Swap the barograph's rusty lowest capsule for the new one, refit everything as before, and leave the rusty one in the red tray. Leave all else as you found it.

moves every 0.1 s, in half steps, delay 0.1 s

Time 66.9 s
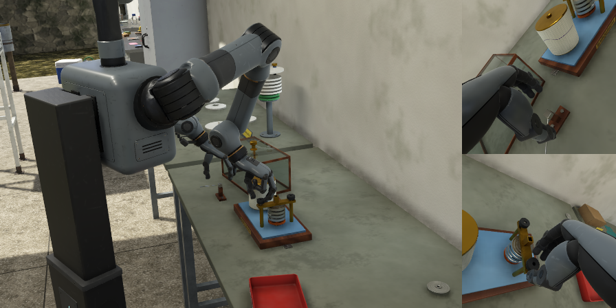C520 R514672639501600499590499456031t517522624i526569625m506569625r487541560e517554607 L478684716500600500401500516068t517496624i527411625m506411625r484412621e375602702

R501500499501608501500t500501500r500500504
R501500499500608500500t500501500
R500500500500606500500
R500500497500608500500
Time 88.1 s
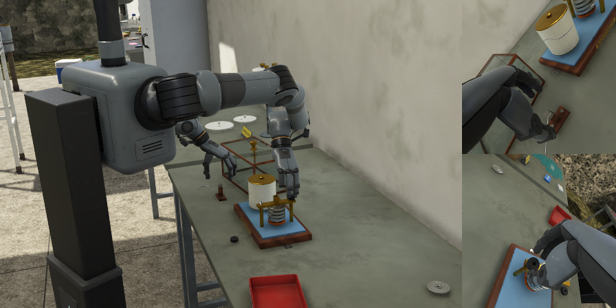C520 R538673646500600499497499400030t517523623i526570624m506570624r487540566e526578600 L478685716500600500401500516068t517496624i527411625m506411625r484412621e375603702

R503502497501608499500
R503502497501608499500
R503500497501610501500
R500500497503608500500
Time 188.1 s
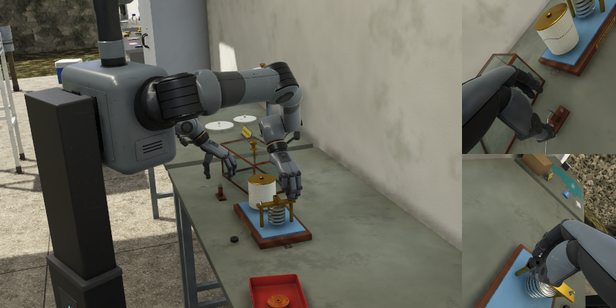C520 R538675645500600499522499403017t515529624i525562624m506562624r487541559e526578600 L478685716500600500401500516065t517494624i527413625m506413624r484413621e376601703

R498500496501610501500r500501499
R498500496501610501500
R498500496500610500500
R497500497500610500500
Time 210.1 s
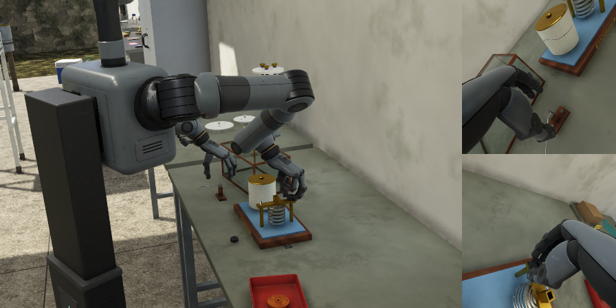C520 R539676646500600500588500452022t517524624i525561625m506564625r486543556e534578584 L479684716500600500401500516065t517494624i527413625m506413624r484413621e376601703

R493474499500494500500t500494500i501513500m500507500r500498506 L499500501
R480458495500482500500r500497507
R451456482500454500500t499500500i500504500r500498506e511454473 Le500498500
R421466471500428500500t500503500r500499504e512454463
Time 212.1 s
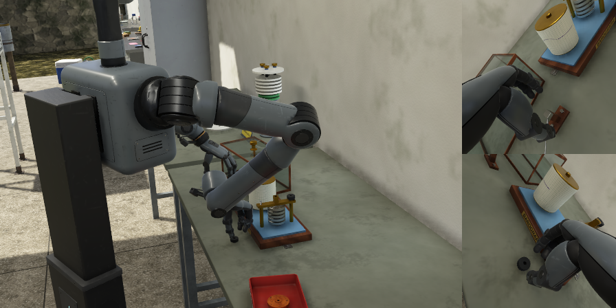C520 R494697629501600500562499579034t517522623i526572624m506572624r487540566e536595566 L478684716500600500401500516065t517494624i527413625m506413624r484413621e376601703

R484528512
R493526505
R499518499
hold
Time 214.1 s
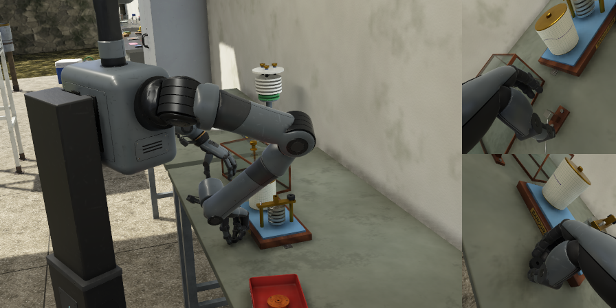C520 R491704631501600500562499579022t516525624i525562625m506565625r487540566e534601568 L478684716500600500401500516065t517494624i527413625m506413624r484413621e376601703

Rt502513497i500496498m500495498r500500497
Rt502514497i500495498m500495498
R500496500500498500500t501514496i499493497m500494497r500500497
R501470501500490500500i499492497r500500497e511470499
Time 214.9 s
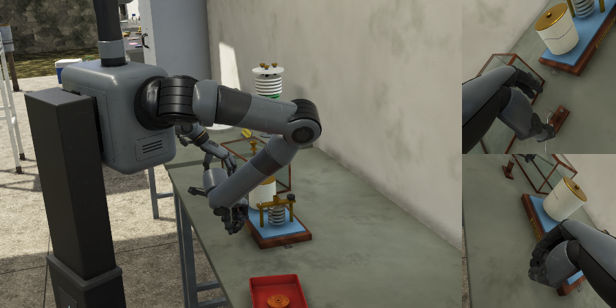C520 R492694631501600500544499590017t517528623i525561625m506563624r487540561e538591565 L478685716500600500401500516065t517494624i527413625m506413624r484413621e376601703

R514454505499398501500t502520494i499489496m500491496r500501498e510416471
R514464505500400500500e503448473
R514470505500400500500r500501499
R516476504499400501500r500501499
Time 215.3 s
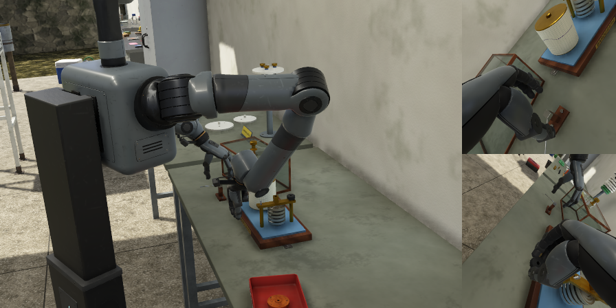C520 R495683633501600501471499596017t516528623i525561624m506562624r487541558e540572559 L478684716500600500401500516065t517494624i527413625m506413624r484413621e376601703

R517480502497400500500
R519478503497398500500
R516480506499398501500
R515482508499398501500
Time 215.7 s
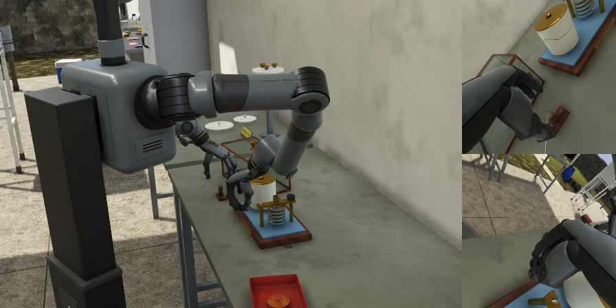C520 R498678633501600500413500550017t516528623i525561624m506562624r487542557e540573560 L478684716500600501401500516065t517494624i527413625m506413624r484413621e376601703

R515484508499400499500
R515486508499400499500
R513488506497400500500
R513488506497400500500
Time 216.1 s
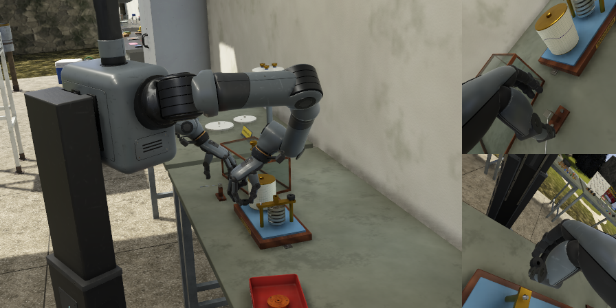C520 R502674635500600501403500476017t516528623i525561624m506562624r487542557e537574576 L478685716500600500401500516065t517494624i527413625m506413624r484413621e376601703

R513488506499398499500
R513490506500398500500e465480571
R514490505500398500500
R514490505499400499500
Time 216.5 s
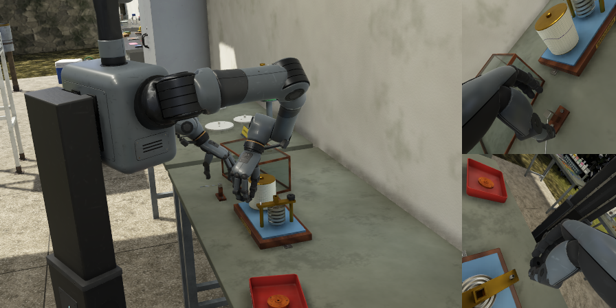C520 R505671636499600500447499415017t516528623i525561624m506562624r487542557e531572592 L478685716500600500401500516065t517494624i527413625m506413624r484413621e376601703

R513492506500400497500 L500498500
R512494505500400497500
R513494504499398499500
R514496505499400499500e475454521
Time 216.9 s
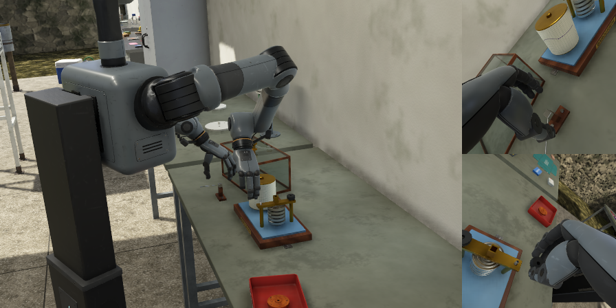C520 R508669637500600500520500402017t516528623i525561624m506562624r487542557e524565601 L478684716500600500401500516065t517494624i527413625m506413624r484413621e376601703

R514496505500402500500
R513496504500402500500
R513498504500402500500
R514502505501402499500
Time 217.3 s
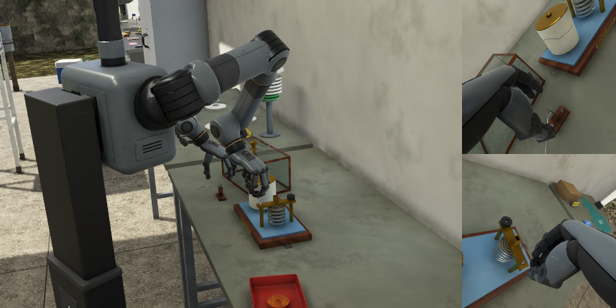C520 R511668638500600499582499443017t516528623i525561624m506562624r487542557e520555604 L478684716500600500401500516065t517494624i527413625m506413624r484413621e376601703

R513504504501406499500
R509512502500426500500
R507516501500450500500e494488500
R504512501500474500500
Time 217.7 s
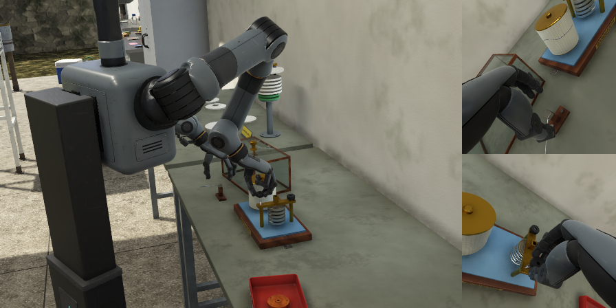C520 R514670639501600499600499507017t516528623i525561624m506562624r487542557e519548602 L478684716500600500401500516065t517494624i527413625m506413624r484413621e376601703

hold
Rt502518495i499491498m500493498r500501499
Rt502515496i499493498m500494498
hold
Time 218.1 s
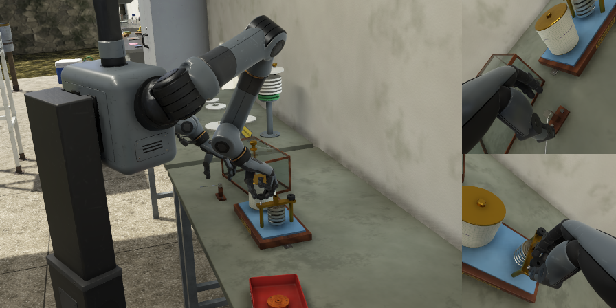C520 R514671639501600499598499519017t516528623i525561624m506562624r487542557e519547602 L478684716500600500401500516065t517494624i527413625m506413624r484413621e376601703

R500504500i499492497
R499510501501500501500
R499512501
R500512500
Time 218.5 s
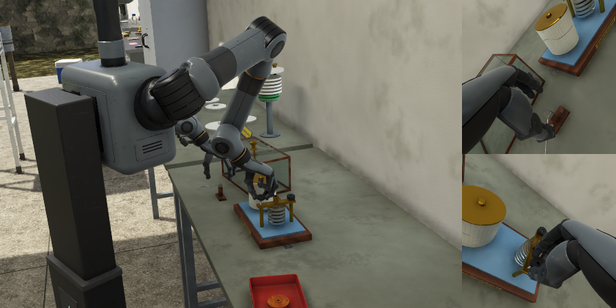C520 R514672639501600500598499519017t516528623i525562625m506563625r486543556e519548603 L478684716500600500401500516065t517494624i527413625m506413624r484413621e376601703

R500512500
R500510500
R500506500
R501502499
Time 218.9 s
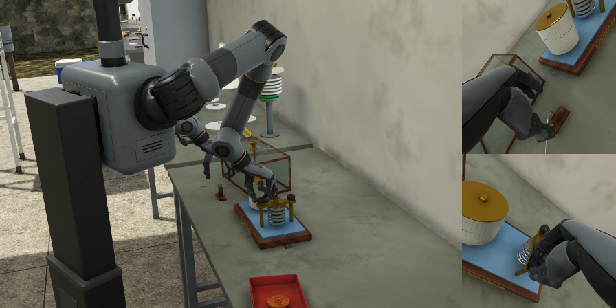C520 R514675640500600500598500519017t517528623i525562625m506563624r486543556e519550603 L478684716500600500401500516065t517494624i527413625m506413624r484413621e376601703

Rt501516496
Rt501515496
R501500499500502500500t502518495i499490497m500492497
R501500499500506500500t502520494m500491497
R501500499499514499500t502521493i499489496m500491496
R501500499499532499500
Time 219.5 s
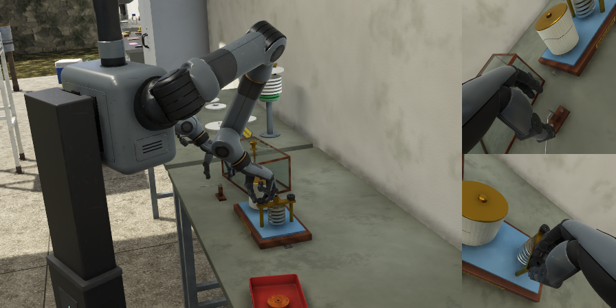C520 R514675640501600500599499517017t516528623i525561625m506562624r486543556e519551604 L478684716500600500401500516065t517494624i527413625m506413624r484413621e376601703

R503502500500550500500
R503500500500576500500
R503500497500600500500t502519494i499491497m500493497
R503500497500610500500t503521493i499490497m500492496
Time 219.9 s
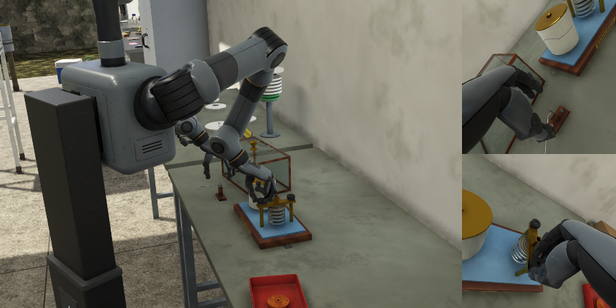C520 R514675640501600499598499479017t516528623i525561624m506562624r486543556e520556605 L478684716500600500401500516065t517494624i527413625m506413624r484413621e376601703

R503500497500612500500m500492497
R501500496500610500500
R501500496500610500500m500491497
R500502494500610500500
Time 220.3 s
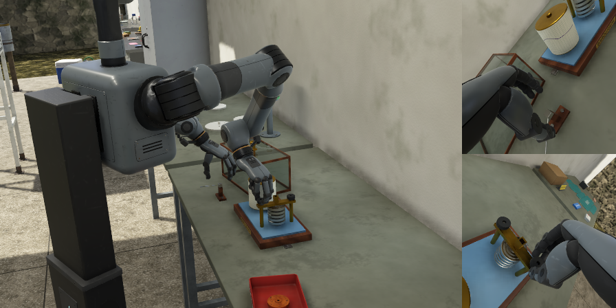C520 R514675639500600499550499413017t516528623i525561625m506563624r486543556e523567603 L478685716500600500401500516065t517494624i527413625m506413624r484413621e376601703

R500500494500608500500
R498500496503610500500e528528460
R497502497503610500500
R497500497501610501500
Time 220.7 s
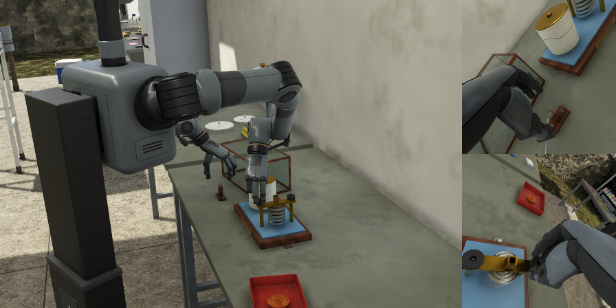C520 R514675639500600499469499405017t516528623i525561625m506562624r486543556e528576596 L478685717500600500401500516065t517494624i527413625m506413624r484413621e376601703

R497500497501610501500
R496500499500610500500
R497500500500610500500
R497500500503608500500e527494411
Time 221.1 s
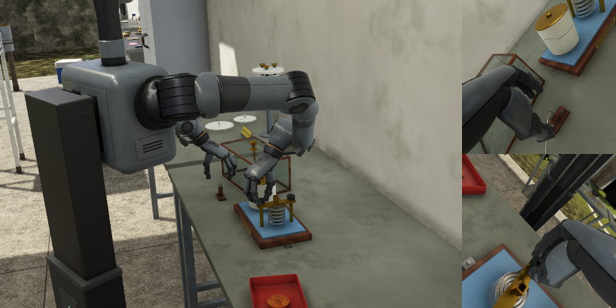C520 R514675638499600499409499460017t516528623i525561625m506562624r486543556e535579581 L479685716500600500401500516065t517494624i527413625m506413624r484413621e376601703

R497500500503610500500
R497500503501612499500
R497500503501610499500
R500500503503608500500
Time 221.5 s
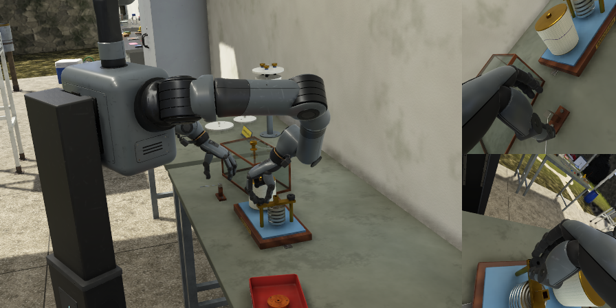C520 R514676638500600499409500541017t516528623i525561625m506562624r486543556e540577561 L478684716500600501401500516065t517494624i527413625m506413624r484413621e376601703

R500500503503610500500
R499500504501610501500
R499500507501608501500e494422560
R502498507503610500500e493450564
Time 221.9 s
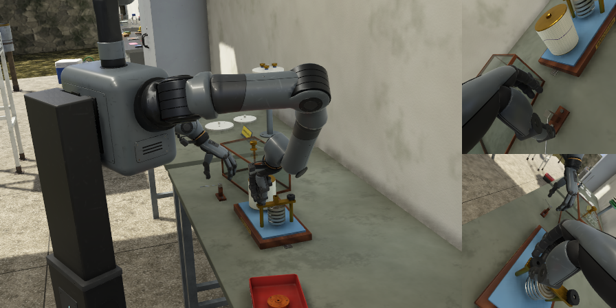C520 R514676639500600500469500595017t516528623i525561625m506562624r486543556e540568554 L478684716500600501401500516065t517494624i527413625m506413624r484413621e376601703

R503498506500610497500e500504533
R503498503497608497500e504562504
R504500501497608497500e503586508
R504500498499610499500
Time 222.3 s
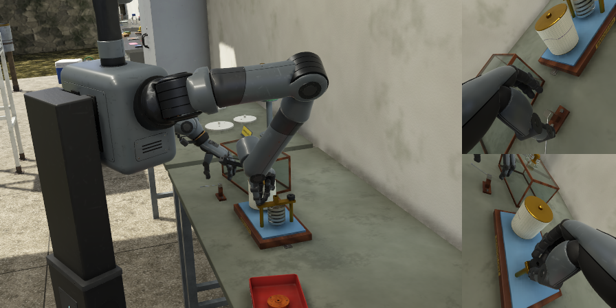C520 R514676639500600501550500587017t516527623i525560625m506561624r486543556e540568561 L478684716500600500401500516065t517494624i527413625m506413624r484413621e376601703

R504500498500612497500e490564559
R504500498500610497500
R504500498499608499500e477558561
R503500497499610499500
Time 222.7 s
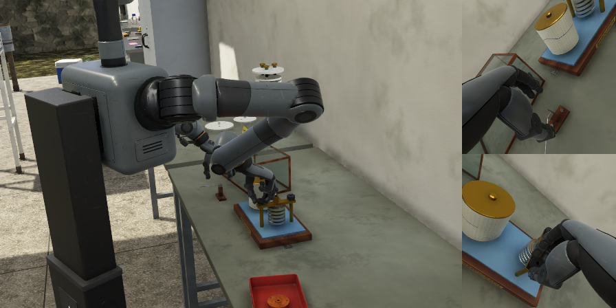C520 R514676640500600500598500521017t516528623i525561625m506561624r486543556e538583571 L478685716500600500401500516065t517494624i527413625m506413624r484413621e376601703

R503500497499602499500e477540546
R500500497499564499500
R500500497
Rt502519495i499492497m500493497
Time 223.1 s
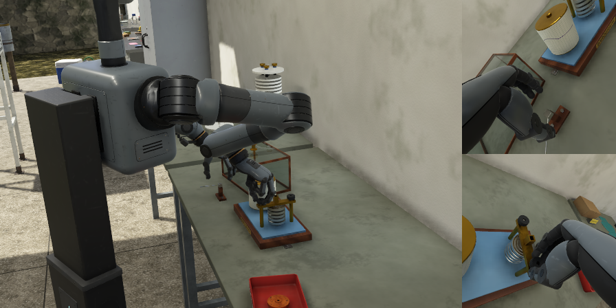C520 R514676639500600499589500453017t516528623i525561625m506562624r486543556e533592580 L478685717500600500401500516065t517494624i527413625m506413624r484413621e376601703

Rt502515496i500493498m500495498
Rt501513497i500494498m500496498
R500498497500498500500t500504499i500498499m500498499
R500498497500494500500t500500499i500501500m500501500
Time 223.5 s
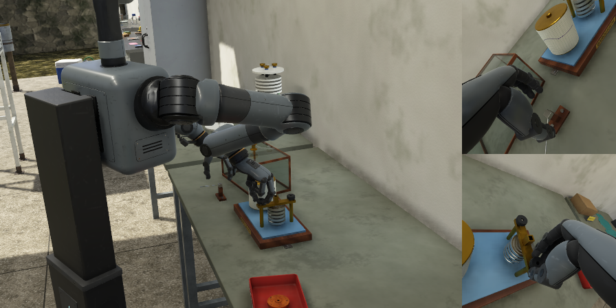C520 R514676639500600499588499453018t517527623i525561625m506562624r486543556e533592581 L478685716500600500401500516065t517494624i527413625m506413624r484413621e376601703

R500496497500488500500t500499500i500501500m500501500
R499494499500482500500t500499500i500502500m500502500
R497492500501466501500t500498500i500502500m500503500
R497490500501448501500t500495500i501507500m500507500r500499502e513464482
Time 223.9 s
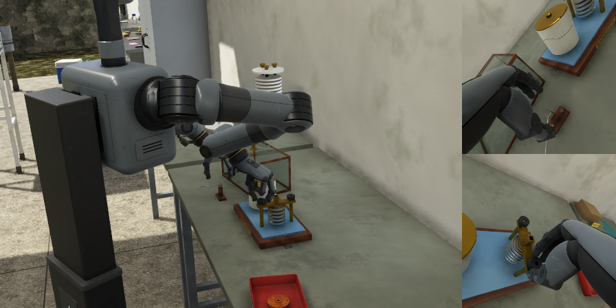C520 R514675639500600499593499463022t517525623i525564625m506564624r486543556e534591580 L478684716500600500401500516065t517494624i527413625m506413624r484413621e376601703

R497488500500424500500t500497500i501507500r500499505e518450471
R499490499500402500500t500500501r500499506e522442452
R499496499500392500500t500501500i500502500r500499505e521442438
R500498497500390500500r500499505
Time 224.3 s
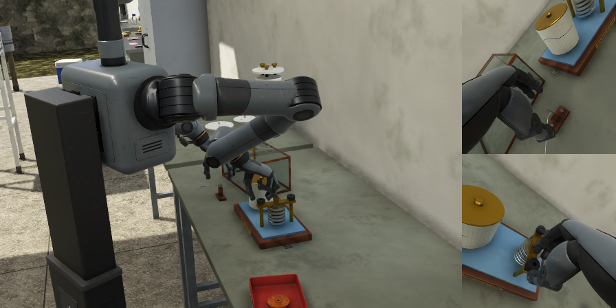C520 R514673639501600500597500525031t517522624i526571625m506570624r487542561e538581573 L478685716500600500401500516065t517494624i527413625m506413624r484413621e376601703

R500498497500390500500t500501500r500499504e512446424
R499500499500390503500r500499503e505460420
R499500499500390503500
R501500499501390501500r500500501
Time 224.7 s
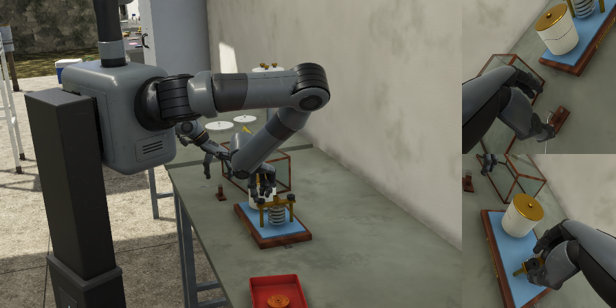C520 R513673639501600499547500588030t517523624i526571625m506570624r487540566e540570558 L478684716500600500401500516065t517494624i527413625m506413624r484413621e376601703

R501500499501390501500
R503500500501388501500
R503498500499390501500
R504498501499392501500e501498547
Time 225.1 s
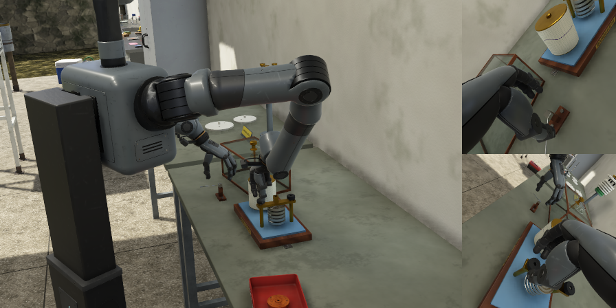C520 R514673638501600501466500594030t517524624i526571625m506570624r487540567e540565552 L478684716500600501401500516065t517494624i527413625m506413624r484413621e376601703

R504500501499390501500
R503502500499390501500
R501498501499390501500
R502498504500390500500
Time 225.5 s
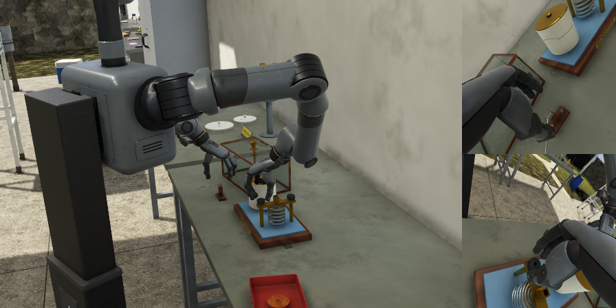C520 R514673638500600501407500538030t517524624i526571625m506570624r487540567e539566564 L478684716500600501401500516065t517494624i527413625m506413624r484413621e376601703

R502500504499392499500
R499500504497392500500e466506599
R499498504497388500500
R499498504499390499500
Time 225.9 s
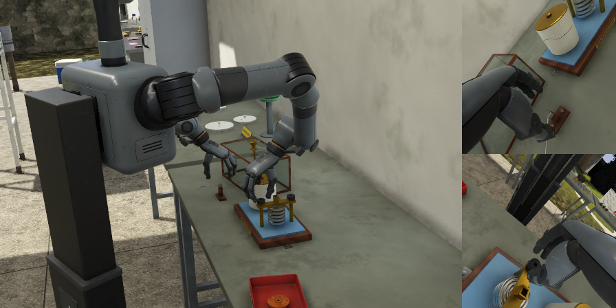C520 R514672638499600500409499458030t517524624i526571625m506570624r487540567e535569584 L478684716500600500401500516065t517494624i527413625m506413624r484413621e376601703

R499500504500390500500
R499498504500392500500
R499498504499390499500
R497500503499390499500
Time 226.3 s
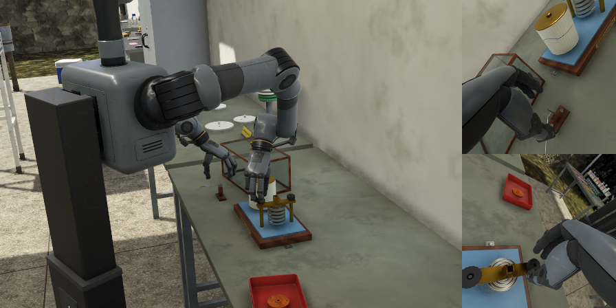C520 R514672639499600500470499405030t517524624i526571625m506570624r487540567e526567599 L478685716500600500401500516065t517494624i527413625m506413624r484413621e376601703

R497500503500390500500
R497500503501390499500
R496500502501390499500
R496500502500392500500
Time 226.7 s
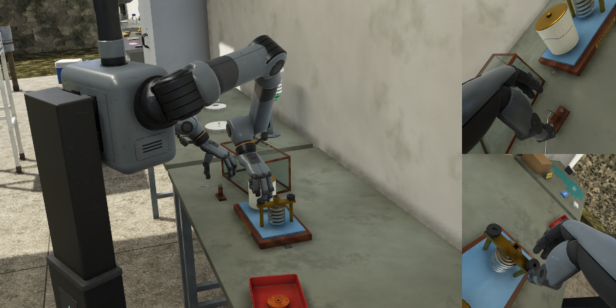C520 R514672639500600499552499415030t517524624i526571625m506570624r487540567e519560607 L478685716500600500401500516065t517494624i527413625m506413624r484413621e376601703

R497504500499394499500
R499510499499392499500e469458513
R499514499500390500500e487470499
R497512500500400500500e500478492
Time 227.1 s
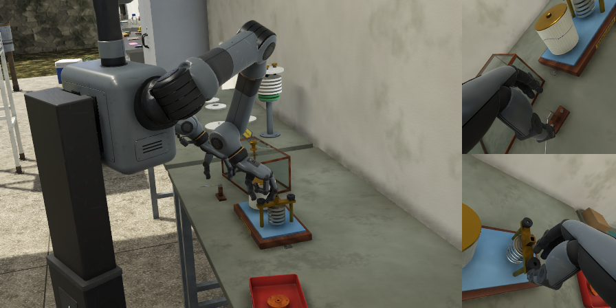C520 R514674639501600499598499481030t517524624i526571625m506570624r487540567e513551609 L478685716500600500401500516065t517494624i527413625m506413624r484413621e376601703

R497506500501438501500
hold
R501500501501498499500
hold
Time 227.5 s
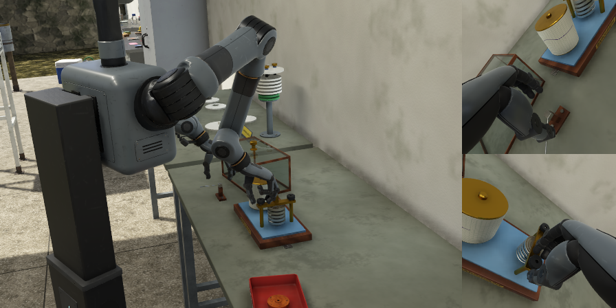C520 R514675639501600500598499519030t517524624i526571625m506570624r487540567e513547608 L479684716500600501401500516065t517494624i527413625m506413624r484413621e376601703

hold
R503500500500502500500t500503500i500496500m500497500
R504500501t500505500i499494500m500495500
R504500501500504500500t500505500m500495500
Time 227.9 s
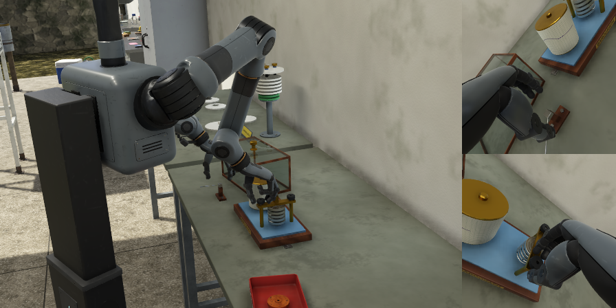C520 R514675639501600500598499519027t517525624i525569625m506569625r487540567e513548608 L478684716500600500401500516065t517494624i527413625m506413624r484413621e376601703

Rt500500499i499494500m500495500
Rt500499500i499494500m500495500
R501500499500504500500i499494500m500495500
R501500499500508500500i500499499m500495500
